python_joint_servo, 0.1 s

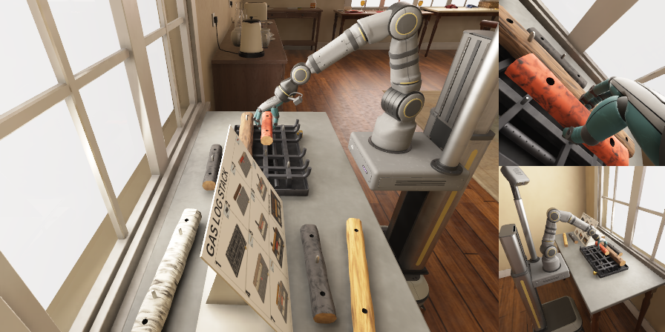R joints -15 10 -19 117 13 16 -12, 515 -7 912, 1 0 -100, 100 -4 1, 34, tips 13 15 104, 17 61 105, 3 62 105. Torso joints 485. Base. Camera 558 933 1373, 2 -83 -56, -100 -2 -1
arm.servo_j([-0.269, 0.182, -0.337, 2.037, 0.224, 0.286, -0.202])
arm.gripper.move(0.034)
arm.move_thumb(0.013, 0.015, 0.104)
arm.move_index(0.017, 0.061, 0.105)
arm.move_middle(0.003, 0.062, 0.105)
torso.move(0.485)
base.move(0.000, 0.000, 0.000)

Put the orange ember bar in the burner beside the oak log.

arm.servo_j([-0.249, 0.197, -0.307, 2.034, 0.263, 0.271, -0.243])
arm.gripper.move(0.019)
arm.move_thumb(0.014, 0.032, 0.101)
arm.move_index(0.017, 0.049, 0.103)
arm.move_middle(0.003, 0.055, 0.103)
